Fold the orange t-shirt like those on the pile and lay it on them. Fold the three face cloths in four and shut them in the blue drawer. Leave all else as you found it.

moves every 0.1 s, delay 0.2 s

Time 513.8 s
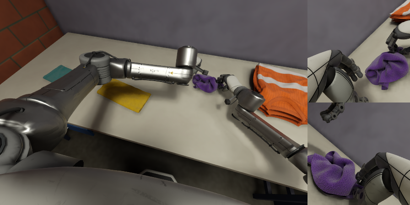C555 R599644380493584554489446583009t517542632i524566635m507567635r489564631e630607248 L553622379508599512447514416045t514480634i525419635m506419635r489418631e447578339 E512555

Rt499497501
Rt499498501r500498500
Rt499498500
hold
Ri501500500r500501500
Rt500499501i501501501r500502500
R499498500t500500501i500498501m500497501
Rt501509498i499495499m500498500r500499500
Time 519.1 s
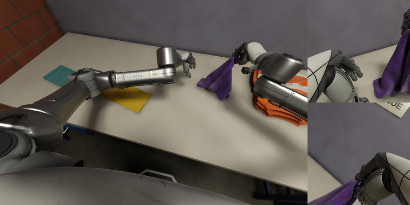C555 R598591376501585552502448585001t518545632i524563635m506562635r489557631e646572255 L550614379556582497471517406046t513481634i525418635m507418635r489418631e430594331 E512555

R496467498499502500500t503528486 L494493499495495486500
R495467497499502500500t503528486 L494493499495495486500
R495467497499502500500t503528486e500479510 L494494500495496486500
R495467497499502500500t503528486i498480492e501478508 L495495500495496486500t500501500
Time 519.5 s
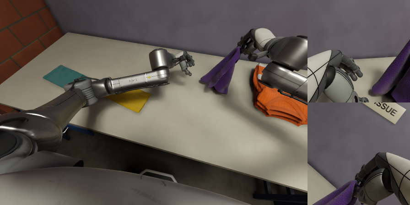C555 R597579376503586552505448585001t518545632i524563635m506561635r489557631e647564258 L548612380570571496479515403047t513481634i525418635m507417635r489417631e426602325 E512555

R495466498t503528486e499479510 L495494500495496486500
R495466498500502500500t503528486e498482510 L495494499495496486500
R495466497500502500500t503528487m500491496r500499500e498481509 L495494499494495486500
R495467497499502499500t503528487 L495495499494495486500i500499500r500499500
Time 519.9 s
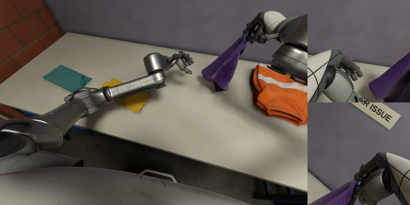C555 R595565375504586551507449586000t518545632i528561635m506562635r489557631e647554261 L547608380584555495488510401048t513481634i525417635m507417635r489417631e426610318 E512555

R496467497499502499500t503528486 L496495499495495486500
R496467498500502500500t503528486m499490496 L496494500495496486500
R496472498500502500500t503528486r500499500 L496495500496496488500
R496479498t503528486 L497496499497497491500
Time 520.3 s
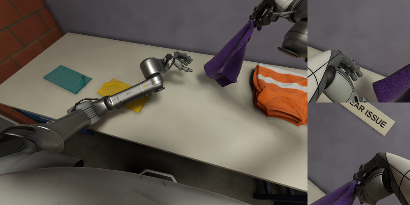C555 R594551374506586550509450586000t518546633i528561635m507562635r489556631e646547264 L546606380593536497496504400048t513481634i525417635m507417635r489416631e428619309 E512555

R497488498t503528486
Rt503528486m500490495
R499498499t503528486 L498499499500500499500
Rt503528486
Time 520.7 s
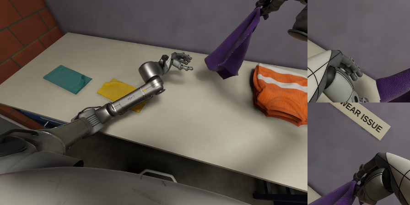C555 R593544374506587550510450586000t518546633i528561635m506562635r489555631e646544266 L546604380596526499499500400048t513481634i525417635m507417635r489416631e430623305 E512555

Rt503528486
Rt503528486 L499499499
Rt503528486
Rt503528486
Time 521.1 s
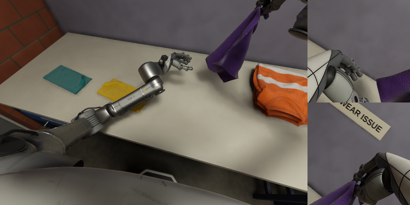C555 R593544374506587550510450586000t518546633i528561635m506561635r489555631e646544266 L545604380597526499499500400048t513481634i525417635m507417635r489416631e430623305 E512555

Rt503528486
Rt503528486
Rt503528486
Rt503528486
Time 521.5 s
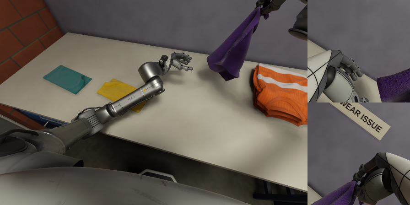C555 R593544374506587550510450586000t518546633i528561635m506561635r489555631e645544266 L545604380597526499499500400048t513481634i525417635m507417635r489416631e430623305 E512555

Rt503528486
Rt503528486
Rt503528486
Rt503528486
